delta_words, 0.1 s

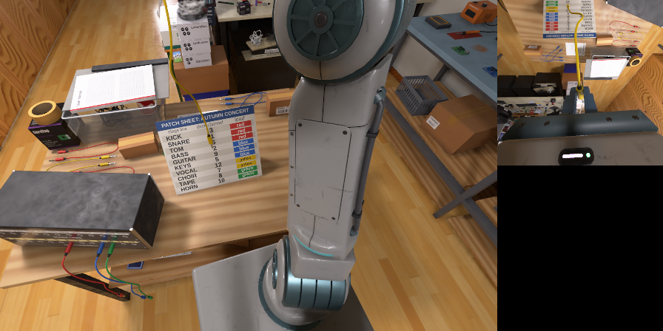R -167 95 542, -17 87 47, -94 0 -33, 13. Base. Head -17 54. Camera 1610, 0 81 59, 100 0 0

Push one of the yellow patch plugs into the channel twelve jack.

R left 23 up 1 near 14 ccw 2 close 13 B500500500
